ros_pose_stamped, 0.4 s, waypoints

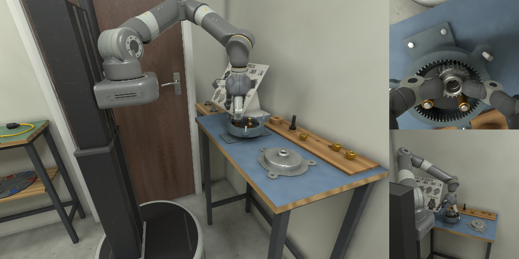R 477 -42 83, 1 9 -100, 30 95 9, 21, tips 0 -24 158, 30 99 175, 0 20 160, -30 99 175. Camera 176 -758 372, 15 90 -41, 98 -19 -7
pose: {position: {x: 0.4770, y: -0.0423, z: 0.0825}, orientation: {x: -0.153, y: -0.987, z: -0.046, w: 0.004}}
gripper: {position: 0.0210}
thumb: {thumb_x: 0.0000, thumb_y: -0.0243, thumb_z: 0.1579}
index: {index_x: 0.0303, index_y: 0.0992, index_z: 0.1751}
middle: {middle_x: 0.0000, middle_y: 0.0200, middle_z: 0.1603}
ring: {ring_x: -0.0303, ring_y: 0.0991, ring_z: 0.1750}

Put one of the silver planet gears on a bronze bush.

pose: {position: {x: 0.4771, y: -0.0431, z: 0.0736}, orientation: {x: -0.153, y: -0.987, z: -0.046, w: 0.004}}
gripper: {position: 0.0065}
thumb: {thumb_x: 0.0000, thumb_y: -0.0080, thumb_z: 0.1490}
index: {index_x: 0.0303, index_y: 0.0990, index_z: 0.1751}
middle: {middle_x: 0.0000, middle_y: -0.0057, middle_z: 0.1447}
ring: {ring_x: -0.0303, ring_y: 0.0989, ring_z: 0.1751}
